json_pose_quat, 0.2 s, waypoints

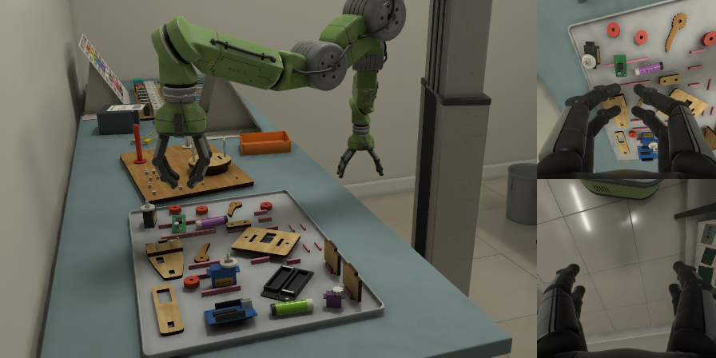R 70 -458 601, 0 0 -100, 99 13 0, 126, tips 18 -74 147, 18 74 147, -18 74 147, -18 -74 147. L 499 481 942, 5 2 -100, -99 -13 -5, 17, tips 18 17 147, 18 -16 146, -18 -16 146, -18 16 146. Base. Camera 259 1453 1314, 7 -93 -36, -100 -6 -3
{"right": {"position": [0.070, -0.458, 0.601], "rotation": [0.000, -0.659, -0.752, -0.001], "gripper": 0.126, "thumb": [0.018, -0.074, 0.147], "index": [0.018, 0.074, 0.147], "middle": [-0.018, 0.074, 0.147], "ring": [-0.018, -0.074, 0.147]}, "left": {"position": [0.499, 0.481, 0.942], "rotation": [0.024, -0.751, 0.659, -0.012], "gripper": 0.017, "thumb": [0.018, 0.017, 0.147], "index": [0.018, -0.016, 0.146], "middle": [-0.018, -0.016, 0.146], "ring": [-0.018, 0.016, 0.146]}, "base": [0.000, 0.000, 0.000]}

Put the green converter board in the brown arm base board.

{"right": {"position": [0.070, -0.458, 0.602]}, "left": {"position": [0.508, 0.475, 0.932], "rotation": [0.026, -0.772, 0.635, -0.011], "gripper": 0.019, "thumb": [0.018, 0.018, 0.147], "index": [0.018, -0.018, 0.147], "middle": [-0.018, -0.018, 0.147], "ring": [-0.018, 0.018, 0.147]}}
